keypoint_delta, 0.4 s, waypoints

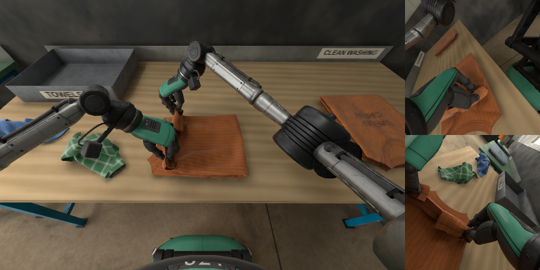R -103 398 422, 2 100 0, -100 2 0, 3, tips 16 33 125, 22 51 126, 1 51 126, -12 47 122, -28 49 109. L -104 395 231, 1 100 0, -100 1 -1, 1, tips 17 -36 125, 21 -53 126, 9 -52 126, -12 -48 122, -27 -49 109. Base. Head 0 45. Camera 485, 0 79 61, 100 0 0

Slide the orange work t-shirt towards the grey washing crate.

R494521502496500500505500500t505542479i497476488m504488493l500500500 L494520499505501499496501499t502462480i497523488m497513493r499501500l500499500 B500500500
